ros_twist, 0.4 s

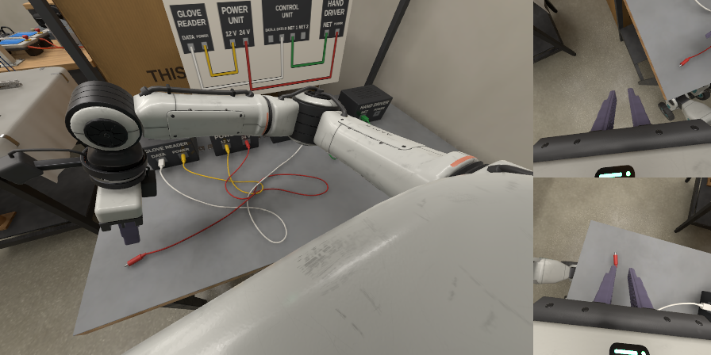R 390 141 96, 3 40 -92, 100 -6 1, 26. L 403 417 161, 25 -12 -96, -42 -91 0, 26. Base. Head -29 52. Camera 136 -36 452, 54 -29 -79, -48 -88 0

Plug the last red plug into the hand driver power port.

right_twist: {linear: {x: -0.047, y: 0.100, z: -0.081}, angular: {x: 0.06, y: 0.01, z: 0.52}}
right_gripper: {position: 0.026}
left_twist: {linear: {x: 0.000, y: 0.000, z: 0.000}, angular: {x: 0.00, y: 0.00, z: 0.00}}
left_gripper: {position: 0.026}
cmd_vel: {linear: {x: 0.000, y: 0.000}, angular: {z: 0.000}}
head: {pan: 0.00, tilt: 0.00}
